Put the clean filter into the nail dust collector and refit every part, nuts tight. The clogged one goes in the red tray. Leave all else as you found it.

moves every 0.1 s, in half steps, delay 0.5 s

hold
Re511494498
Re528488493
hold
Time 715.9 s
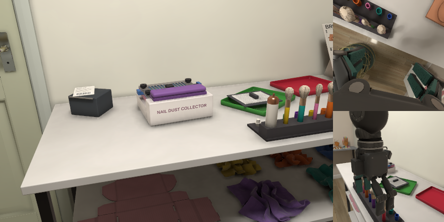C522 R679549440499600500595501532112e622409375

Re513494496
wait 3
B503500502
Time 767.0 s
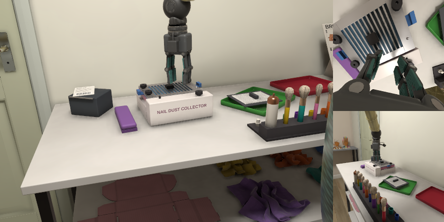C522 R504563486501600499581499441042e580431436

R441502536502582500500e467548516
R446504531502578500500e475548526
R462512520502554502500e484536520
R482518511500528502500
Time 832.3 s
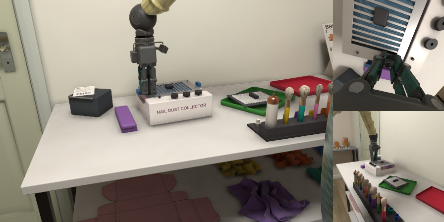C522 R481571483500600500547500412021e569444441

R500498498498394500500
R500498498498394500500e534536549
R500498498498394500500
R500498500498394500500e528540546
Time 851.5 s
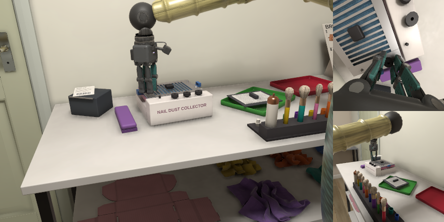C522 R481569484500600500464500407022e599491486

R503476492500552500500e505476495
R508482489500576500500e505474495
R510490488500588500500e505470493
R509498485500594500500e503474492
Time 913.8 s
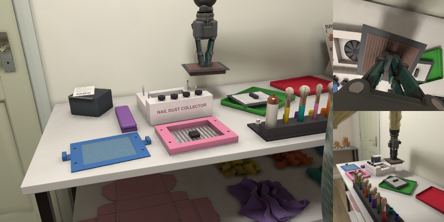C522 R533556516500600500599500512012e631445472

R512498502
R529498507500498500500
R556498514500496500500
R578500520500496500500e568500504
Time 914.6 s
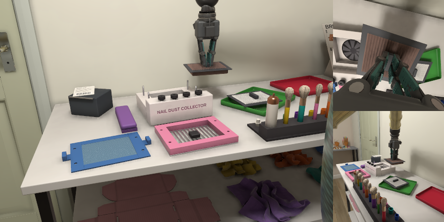C522 R539556518500600500599500514012e636444471

R603498524500494498500e587508491
R603498526500494500500e585512489
R603498526500494500500e584514486
R603498526500494498500e582516486
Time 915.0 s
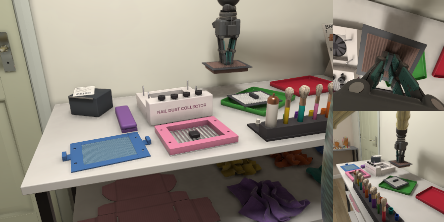C522 R561556523500600500598500518012e655446472

R601498526500492498500e580518484
R601500526500492498500e578522481
R603500524500494498500e576524481
R603498524500494498500e575524479
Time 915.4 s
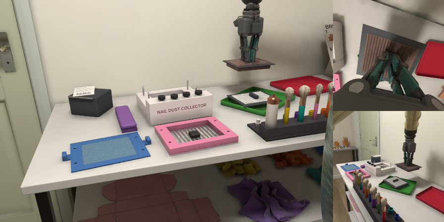C522 R584556529499600500597501523012e675448469

R601496526500494498500e573526476
R601498526500494498500e569530478
R601504526500494500500e565532477
R599514526500494498500e558534480
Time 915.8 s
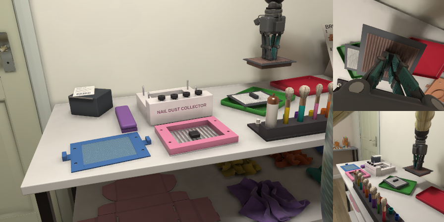C522 R607557535500600500596500528012e694454465

R584534521500496498500e546538490
R562554515500496498500e531536499
R539570511e515534509
R519572505e504528513
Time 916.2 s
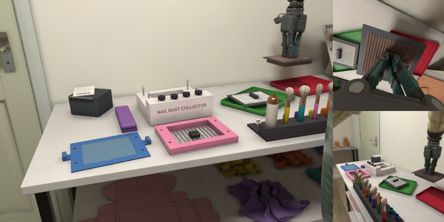C522 R629557541499600500594501533012e710461460

R508556501e498518512
R502536498
R498514498
hold
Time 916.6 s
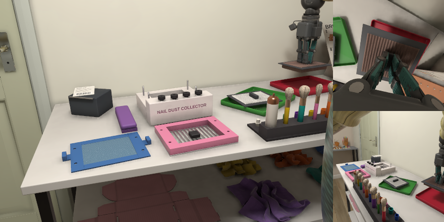C522 R644569545500600500593500536012e717469460

hold
hold
hold
hold
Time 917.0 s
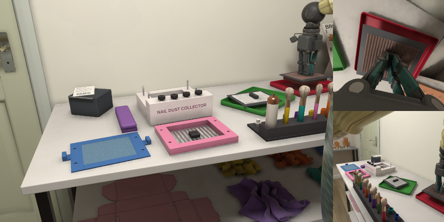C522 R645578545500600500594500535012e717472462

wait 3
R502508500500498500500
R506520503
R506528503
R502528500
R498520498
R498512498e501510504
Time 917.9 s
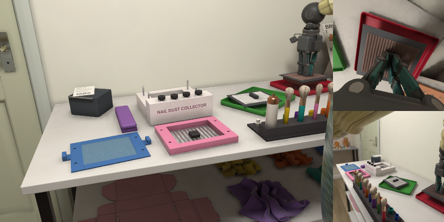C522 R645578545500600500593500536012e717472462

hold
hold
hold
R498498498
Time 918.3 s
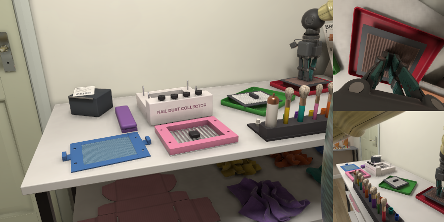C522 R646585546500600500593500536012e716474463

hold
R500502500
R500504500
R498506498
R500498498
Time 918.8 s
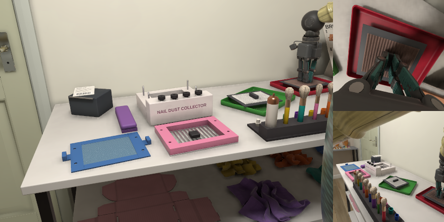C522 R646585545500600500593500536012e716475464

hold
hold
R498498500
hold
hold
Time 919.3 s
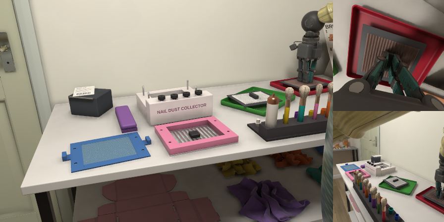C522 R646586545500600500593500536012e716475464

R498498498500500500510
hold
hold
hold
R500496500
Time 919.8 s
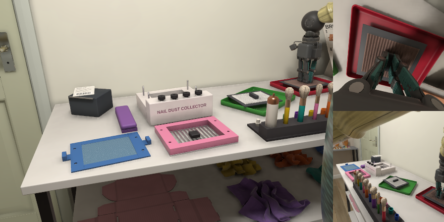C522 R646586546500600500593500536012e716475464

R500484500
R498464498
R493436495e507480483
R484418489e505472481
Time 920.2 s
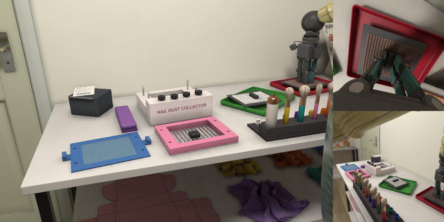C522 R646585545500600500593500536023e716475464

R467418480500502500500e497466483
R449434469500502500512e486462489
R429458455500502500500e472462497
R416478446498504500500e460462505
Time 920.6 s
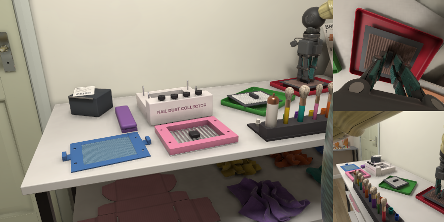C522 R645578545500600500593500536023e717472461

R409492443e453466512
R407498443500502500500e451466514
R409500441500504500500e447468513
R409498441e443468514
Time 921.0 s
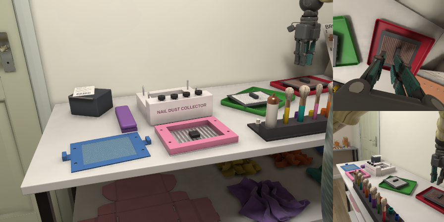C522 R635564538500600501594500535034e715464459

R407500441500502502500e441470514
R407500443500504502500e437470513
R407500443e432472514
R411502443e430474514
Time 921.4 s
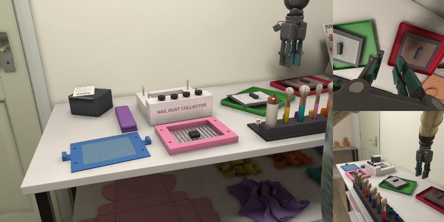C522 R615563526501600501595499533035e703456461

R416510446500502502500e430480514
R429524455500504502500e434490515
R451546469e444502520
R471558483e457514525
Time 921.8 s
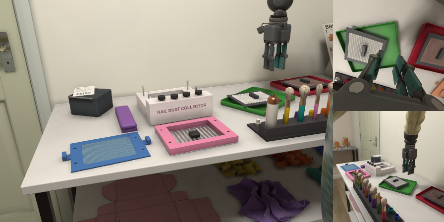C522 R595563513501600500595499530035e688448464

R487550494e474516520
R496532497e488514512
R500514498
hold
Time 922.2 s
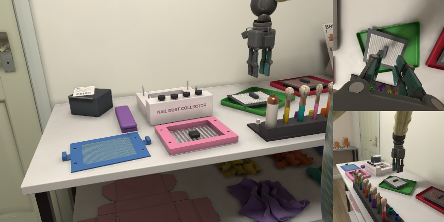C522 R580568503501600501596499529035e674445467

hold
hold
hold
R500510502500500500492
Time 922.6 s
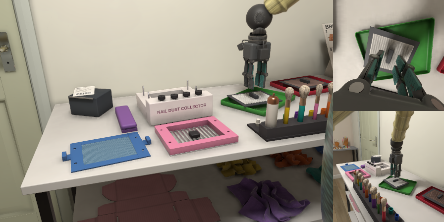C522 R578576503500600500596500529035e670448470

R501522504
R501532504
R499534504
R500530502e490516512
R500522500e494512509
